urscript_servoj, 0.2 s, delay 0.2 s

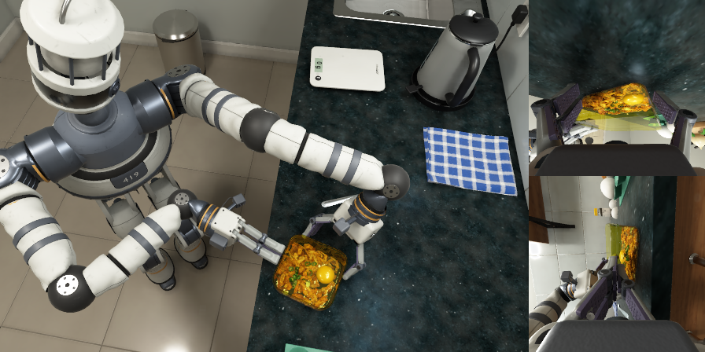R joints 96 2 86 107 -2 77 -1, 471 170 952, 87 47 -14, -13 -7 -99, 0. L joints 128 3 -50 43 72 -100 58, 536 270 929, 1 -54 -84, 100 3 -1, 110. Torso joints 413. Camera 693 -20 1766, -42 30 -86, 58 81 0
servoj([1.6764, 0.0424, 1.5054, 1.8713, -0.0355, 1.3440, -0.0148]) # right
rq_move(255) # right
servoj([2.2354, 0.0583, -0.8679, 0.7448, 1.2485, -1.7501, 1.0158]) # left
rq_move(21) # left
set_torso([0.413])

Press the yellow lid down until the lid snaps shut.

servoj([1.6765, 0.0417, 1.5055, 1.8698, -0.0352, 1.3441, -0.0149]) # right
servoj([2.2355, 0.0580, -0.8678, 0.7452, 1.2483, -1.7507, 1.0145]) # left
